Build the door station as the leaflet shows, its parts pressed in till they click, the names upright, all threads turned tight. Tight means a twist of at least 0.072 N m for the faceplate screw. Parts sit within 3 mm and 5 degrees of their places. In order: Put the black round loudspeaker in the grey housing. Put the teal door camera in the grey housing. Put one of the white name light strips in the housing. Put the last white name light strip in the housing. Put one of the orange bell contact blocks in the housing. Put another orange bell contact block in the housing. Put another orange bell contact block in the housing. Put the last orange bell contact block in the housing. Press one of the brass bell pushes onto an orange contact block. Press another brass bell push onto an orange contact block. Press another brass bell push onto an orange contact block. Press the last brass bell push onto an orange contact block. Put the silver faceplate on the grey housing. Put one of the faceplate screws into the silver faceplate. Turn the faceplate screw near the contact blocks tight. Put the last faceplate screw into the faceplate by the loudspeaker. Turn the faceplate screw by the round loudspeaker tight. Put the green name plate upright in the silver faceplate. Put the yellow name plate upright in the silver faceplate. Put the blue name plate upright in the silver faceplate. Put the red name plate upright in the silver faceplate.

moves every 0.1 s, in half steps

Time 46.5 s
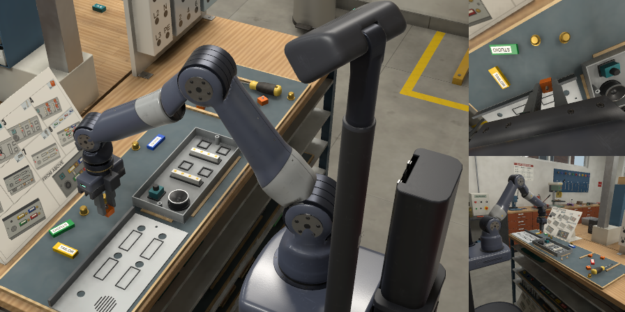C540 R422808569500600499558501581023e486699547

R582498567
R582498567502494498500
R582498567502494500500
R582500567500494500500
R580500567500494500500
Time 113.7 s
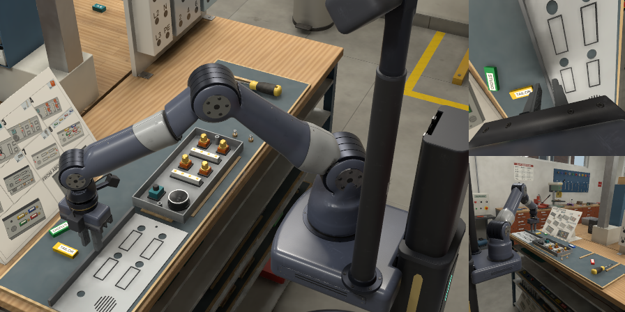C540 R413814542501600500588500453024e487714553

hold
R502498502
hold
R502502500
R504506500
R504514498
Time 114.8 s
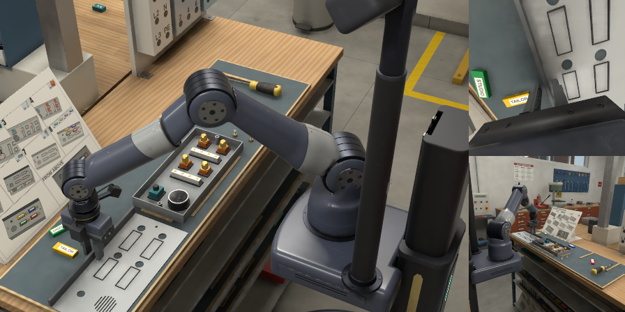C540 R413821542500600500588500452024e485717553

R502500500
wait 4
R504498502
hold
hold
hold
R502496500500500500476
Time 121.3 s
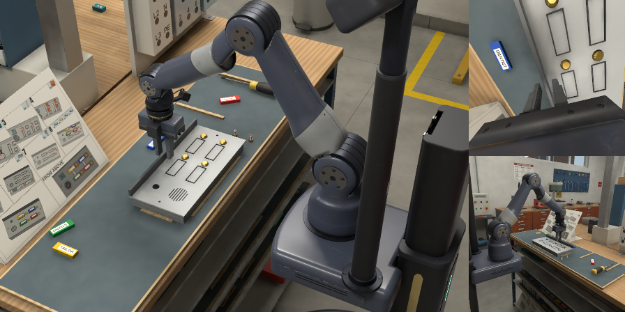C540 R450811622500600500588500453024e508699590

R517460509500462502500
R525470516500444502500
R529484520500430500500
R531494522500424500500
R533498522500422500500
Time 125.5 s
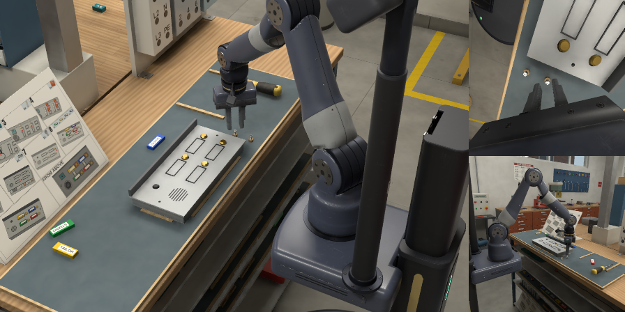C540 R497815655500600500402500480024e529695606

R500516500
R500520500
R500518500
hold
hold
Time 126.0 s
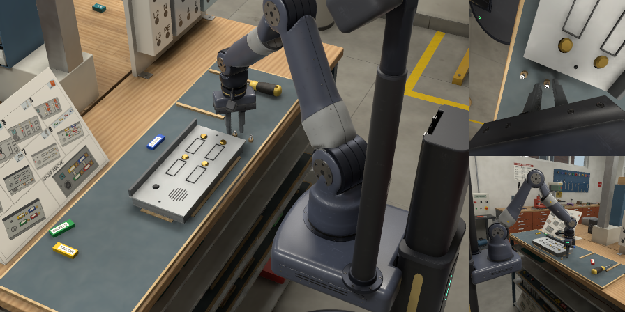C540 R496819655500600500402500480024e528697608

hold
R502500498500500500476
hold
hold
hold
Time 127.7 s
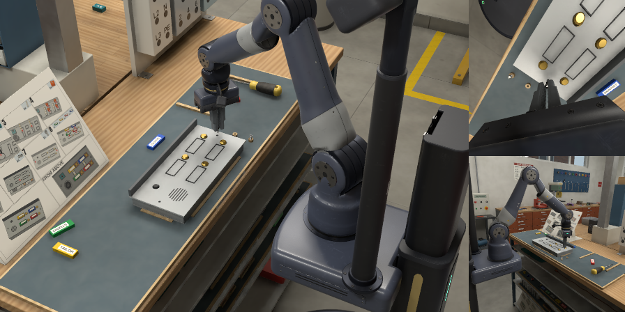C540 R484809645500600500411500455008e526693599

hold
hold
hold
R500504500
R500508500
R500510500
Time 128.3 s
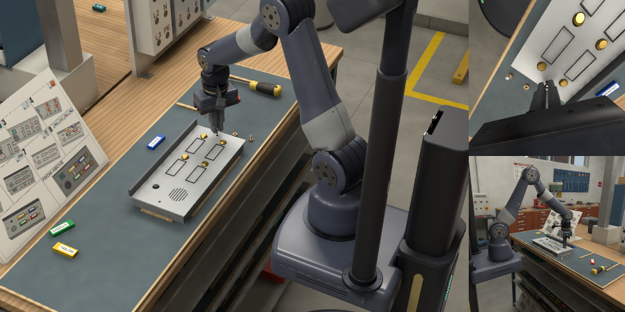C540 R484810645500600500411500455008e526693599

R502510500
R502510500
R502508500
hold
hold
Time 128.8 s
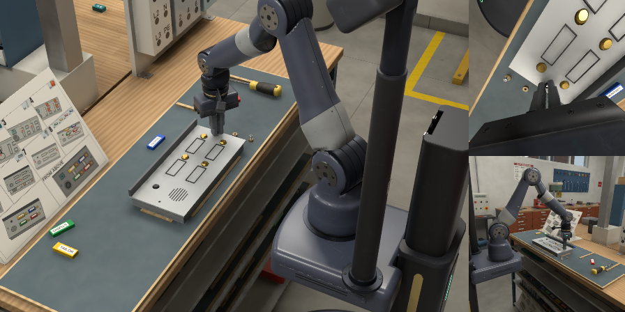C540 R484813645500600500411500455008e525694600

hold
R500502498
R500506498
R500506500
R500506500498500500500
R500504500
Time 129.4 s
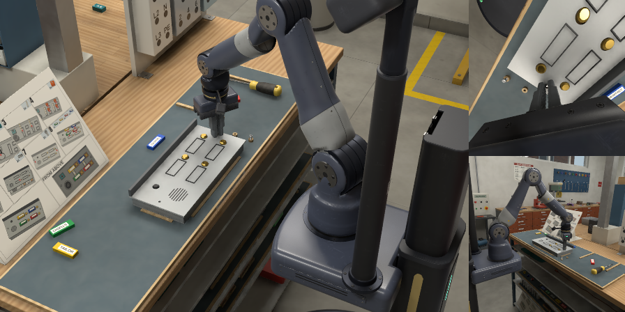C540 R484814645500600500411500455008e524695601

R500502498500508500500
R500502498500546500500
R500502498500586500500
R500502498500606500500
R500502500500610500500
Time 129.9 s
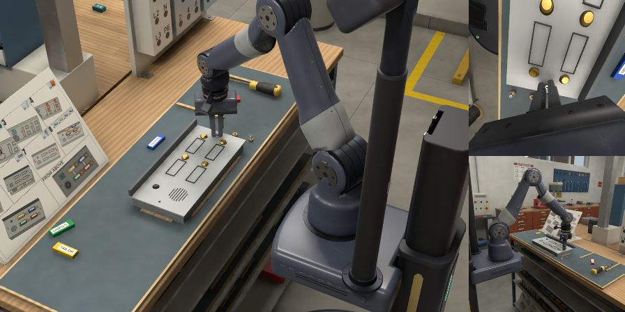C540 R484814645500600500400500506008e524695601

R500502500500610500500
R500502500500610500500
R500502500500610500500
R500502500500610500500
R500502500500610500500
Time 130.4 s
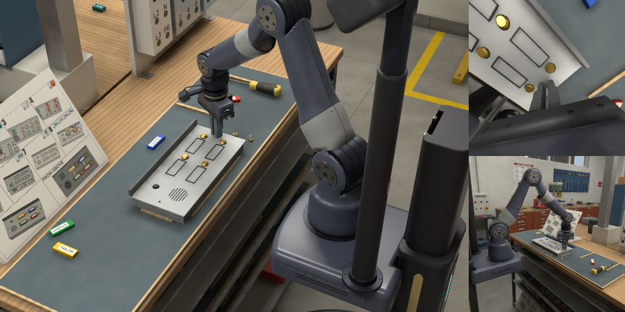C540 R484814645500600500455500589008e524695601

R500502500500610500500
R500502500500610500500
R500502500500610500500
R500502500500610500500
R500502500500610500500
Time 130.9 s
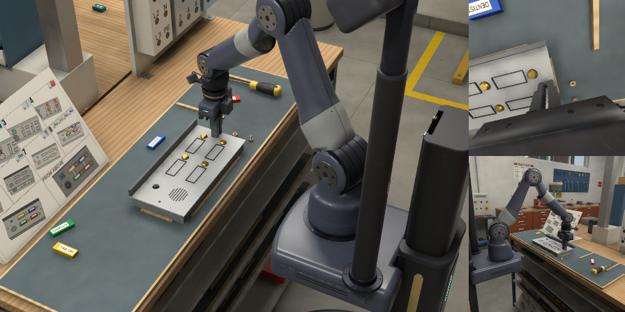C540 R484814645500600500553500585008e524695601

R500502500500610500500
R502502500500610500500
R502502500500612500500
R502502498500610500500
R502502498500608500500
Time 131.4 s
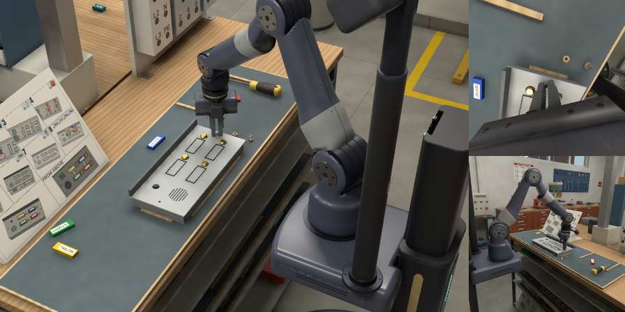C540 R484814646500600500600500498008e524695601

R500502498500610500500
R500502498500610500500
R500502498500612500500
R500502498500610500500
R500502498500610500500
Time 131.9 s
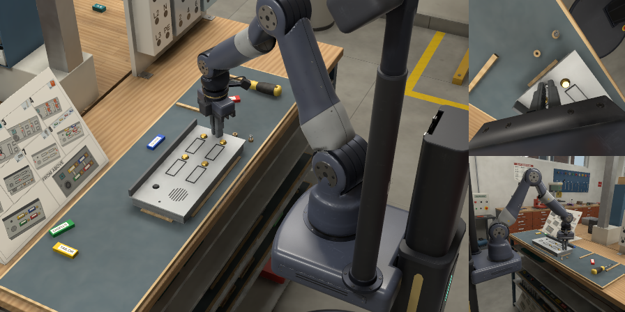C540 R484814645500600500550500413008e524695601

R500502498500610500500
R500502498500610500500
R500502498500610500500
R500502498500604500500
R500502498500564500500
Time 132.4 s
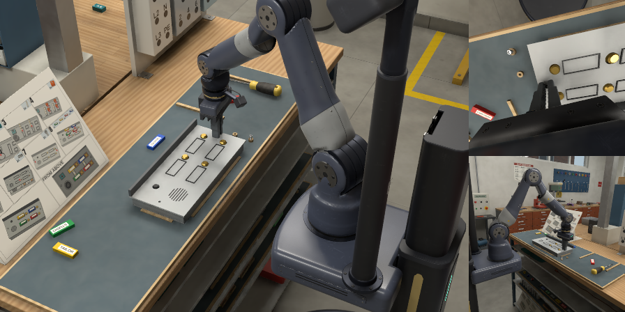C540 R484814645500600500453500412008e524695601

R500502498500522500500
R500502498500504500500
hold
R500502498500500500510
R500502498500500500507
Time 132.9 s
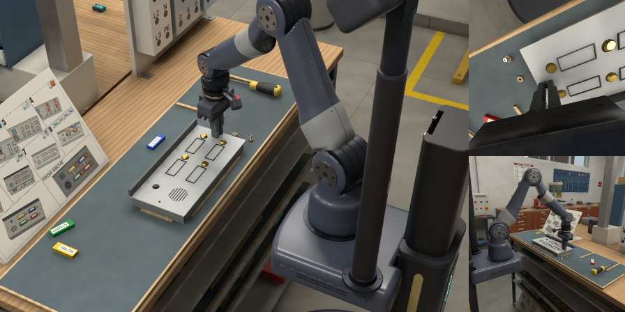C540 R484814645500600500445500417008e524695601

hold
R502498500
R502498500500492500500
R500498500500454500500
R500498500500414502500
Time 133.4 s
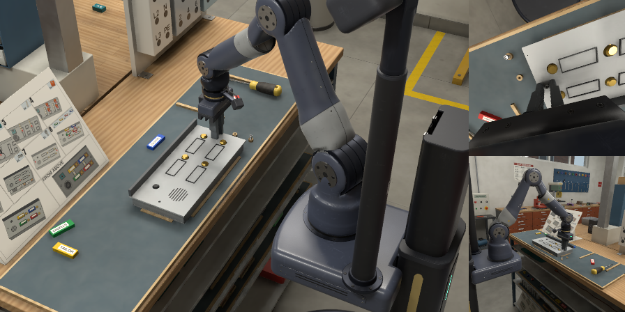C540 R484814645500600500457500410015e524695601

R502498500500396502500
R502498500500392500500
R500498500500392500500
R500500500500392500500
R502500500500392500500
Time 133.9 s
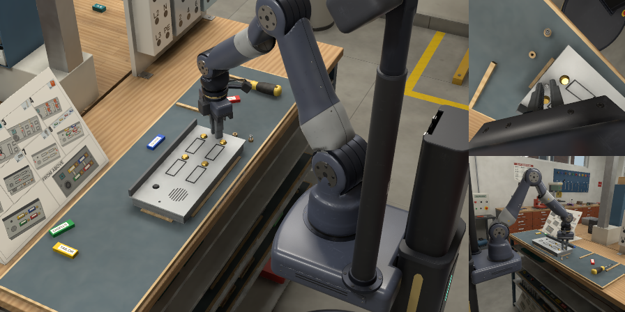C540 R484814645500600500554500416015e524695601

R502498500500390500500
R502498500500390500500
R502498500498390500500
R500498500498392500500
R500500500500392502500
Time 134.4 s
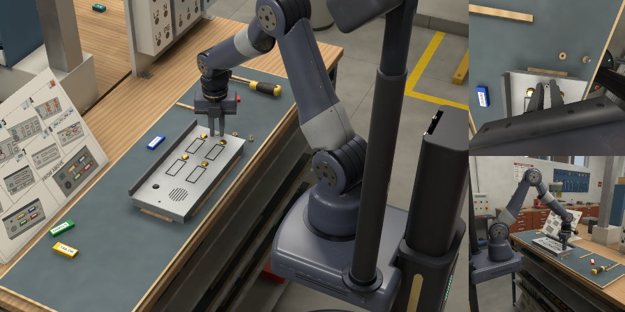C540 R484814645500600500600500504015e524695601

R502500498500392502500
R502498498500390500500
R502498500500392500500
R500500500500392500500
R500500500500392500500
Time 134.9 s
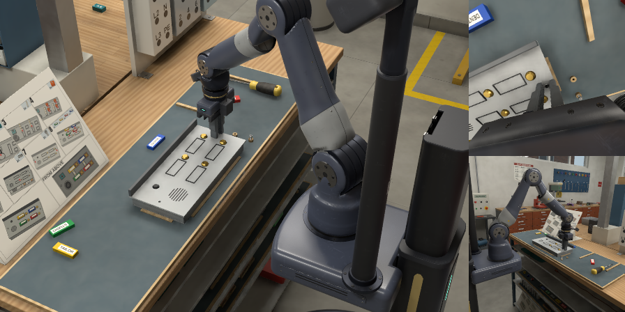C540 R484814645500600500549500587015e524695601

R500498498500390500500
R502498498500390500500
R502500500500392500500
R502500500500392502500
R502498500500392502500
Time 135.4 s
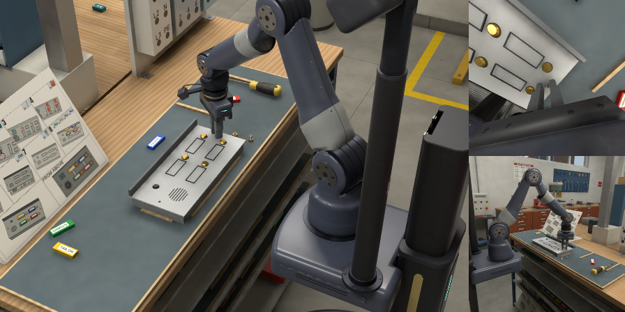C540 R484814645500600500449500586015e524695601

R502498500500390500500
R500500500500392500500
R500500498500392500500
R502498498500392500500
R502498500500390500500
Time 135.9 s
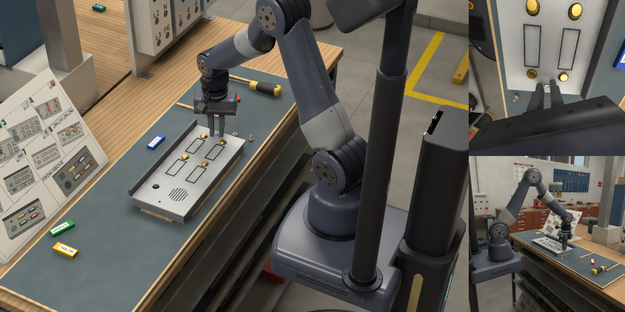C540 R484814645500600500400500501015e524695601

R502500500500398502500
R502500500500438502500
R502498500500478500500
hold
hold
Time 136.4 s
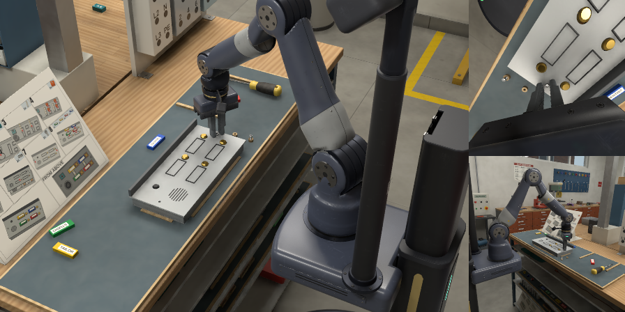C540 R484814645500600500412500453015e524695601

R500500498500502500485
hold
hold
hold
R502500500500506500500
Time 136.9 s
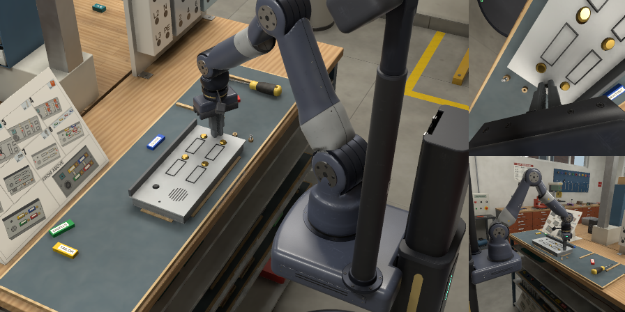C540 R484814645500600500411500454008e524695601

R502500500500546500500
R502500500500588500500
R502500500500604500500
R502500500500608500500
R502500500500610500500
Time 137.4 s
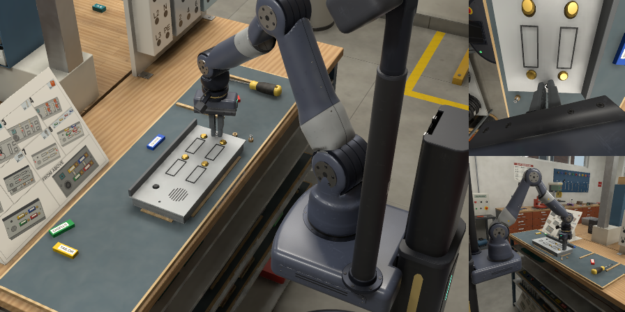C540 R484814645500600500404500526008e524695601

R502498500500610498500
R502498500500608498500
R502498500500610498500
R502498500500608500500
R502498500500608500500
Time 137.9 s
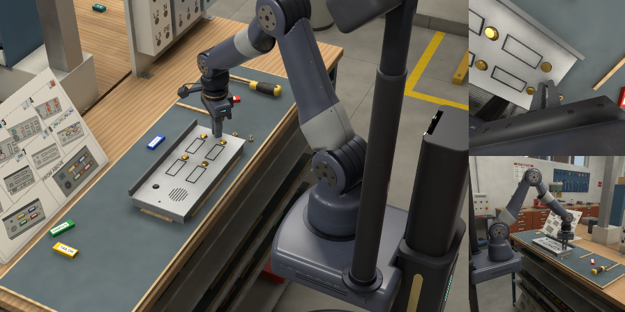C540 R484814645500600500473500596008e524695601

R502498500500610498500
R502498500500608498500
R502498500500610500500
R502498500502610500500
R502498500502610498500
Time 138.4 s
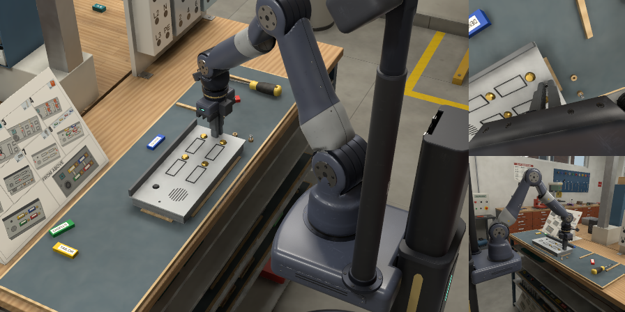C540 R484814645500600500570500572008e524695601

R502498500500608500500
R502498500500610500500
R502498500500610500500
R502498500500610500500
R502498500500608500500
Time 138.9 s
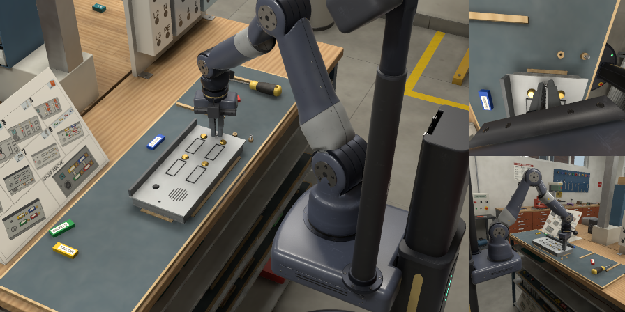C540 R484814645500600500597500476008e524695601

R502498500500608500500
R502498500500608498500
R502498500500608498500
R500498500500610500500
R500498500502608500500
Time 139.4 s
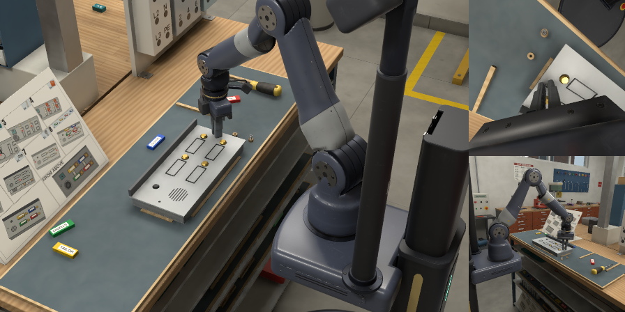C540 R484814645500600499530499404008e524695601

R500498500502608500500
R502498500500610500500
R502498500500602500500
R502498500500564500500
R502498500500522500500
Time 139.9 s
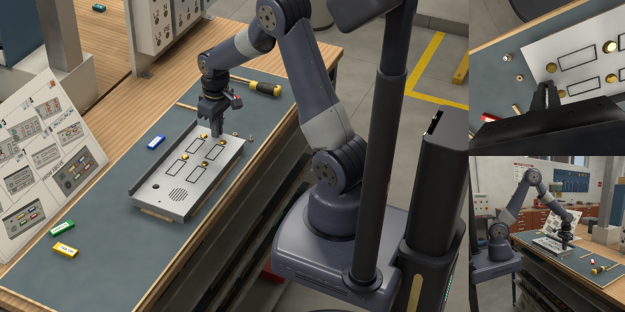C540 R484814645500600500445500417008e524695601

hold
hold
R500498500500500500510
R500498500500500500507
R502498498
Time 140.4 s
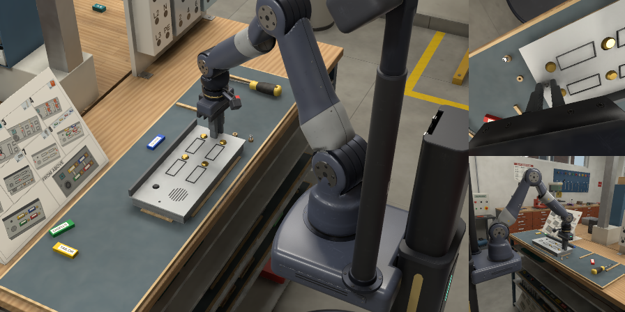C540 R484814645500600500443500418016e524695601

hold
R502500498500476500500
R502500500500432500500
R500500500500400500500
R500500500500392500500
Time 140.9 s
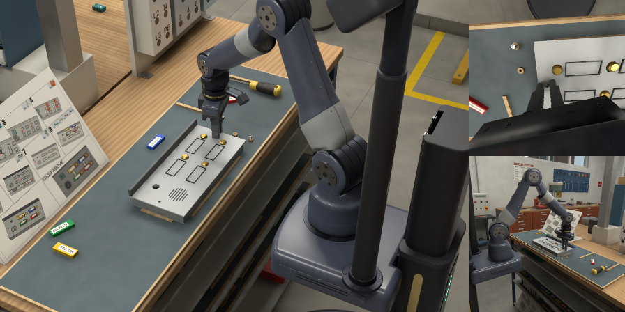C540 R484814645500600500485500401015e524695601

R502500498500392500500
R502498498500390502500
R502498500500392502500
R502500500500390500500
R500500500500390500500
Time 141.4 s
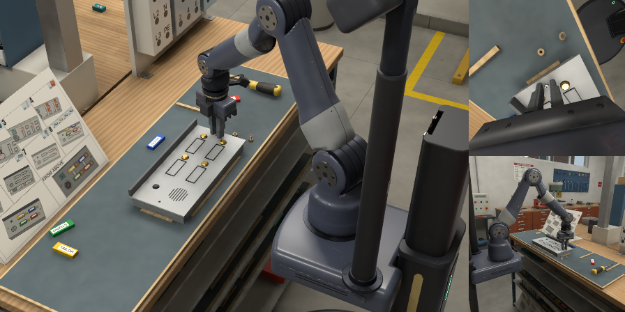C540 R484814645500600500577500436015e524695601

R500498500500390500500
R502498500500390500500
R502500498500392500500
R502500498500390500500
R500498500500390500500
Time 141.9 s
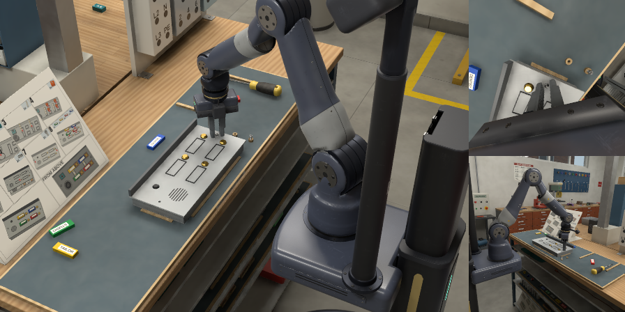C540 R484814645500600500594500534015e524695601

R500498500498392500500
R502500500498392500500
R502500500500392502500
R502498500500392502500
R502498498500392500500
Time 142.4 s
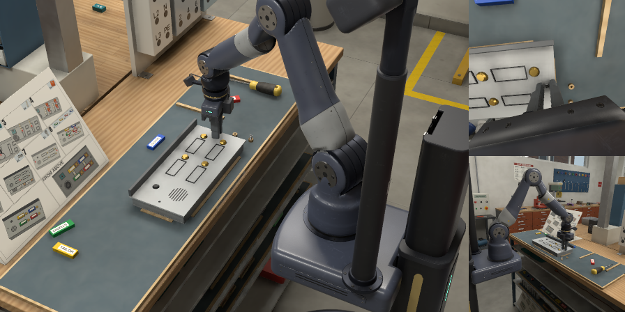C540 R484814645500600500519500598015e524695601

R500500500500392500500
R500500500500390500500
R502498500500390500500
R502498498500390500500
R500500498500390502500
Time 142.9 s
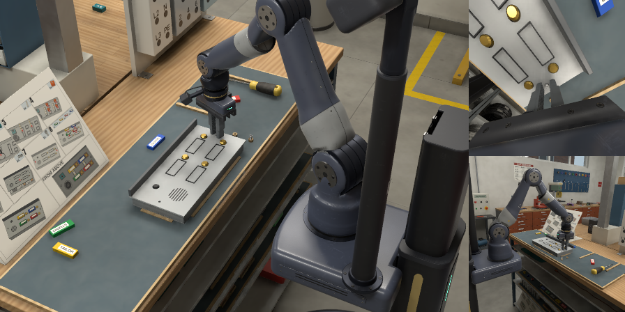C540 R484814645500600500426500567015e524695601

R500500500500390502500
R502498500500392500500
R502498500500392500500
R502500498500392502500
R502500500500414502500
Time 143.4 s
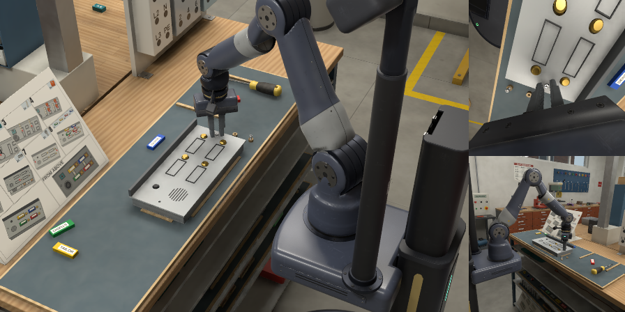C540 R484814645500600500404500471015e524695601

R502498500500458500500
hold
hold
R500500500500500500485
hold
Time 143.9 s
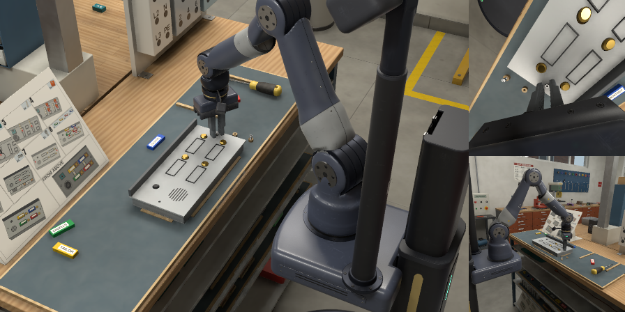C540 R484814645500600500412500453009e524695601

hold
hold
R502498498500508500500
R502498498500546500500
R502498498500586500500
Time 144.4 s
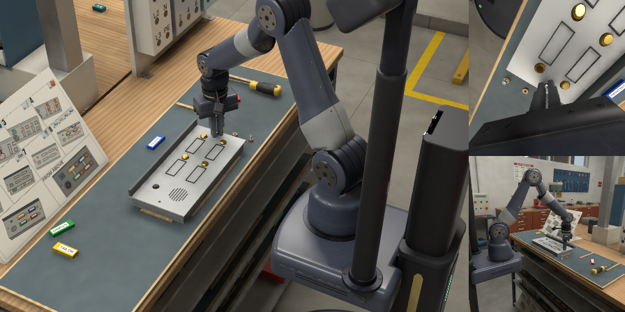C540 R484814645500600500406500467008e524695601

R502498498500606500500
R502498498500610500500
R502498498500610500500
R500498498500608500500
R500498498500608498500
